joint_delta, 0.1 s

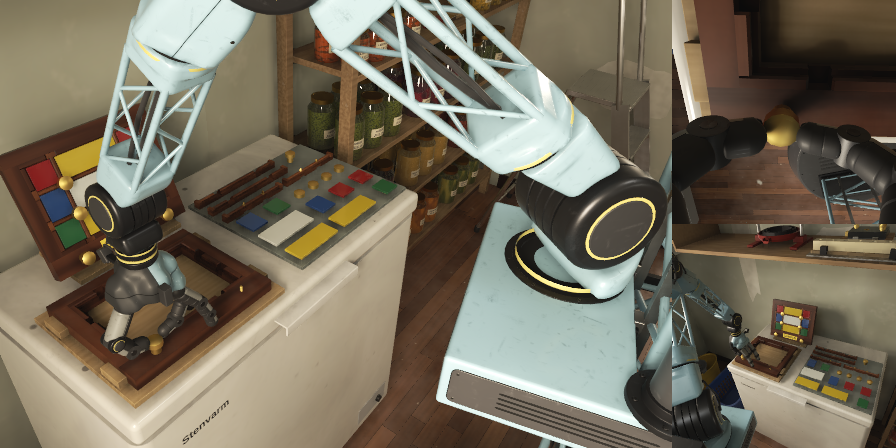R joints -37 47 -26 111 38 31 92, 645 175 920, 0 0 -100, -29 -96 0, 20, tips 0 -24 158, 30 95 176, 0 19 160, -30 95 176. Torso joints 620. Base. Camera 141 690 1649, 28 -76 -58, -93 -37 4

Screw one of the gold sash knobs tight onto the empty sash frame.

R453523439500576526712485t500510495i500500500m500486493r500500500 B500500500
